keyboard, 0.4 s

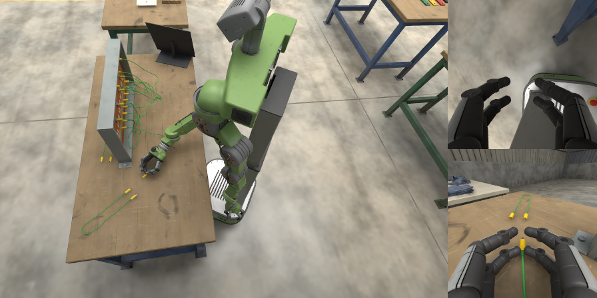R -327 1235 541, -53 31 -79, -83 0 56, 9, tips 18 -14 144, 18 11 143, -18 10 143, -18 -10 143. L 196 1542 391, 21 96 -21, -89 27 36, 40, tips 18 28 147, 18 -28 147, -18 -28 147, -18 28 147. Base. Camera 2112, 7 87 49, 100 -8 0

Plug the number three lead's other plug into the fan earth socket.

R> a1 f9 z12 thumb 0 0 1 index 0 2 2 middle 0 4 1 ring 0 -3 2
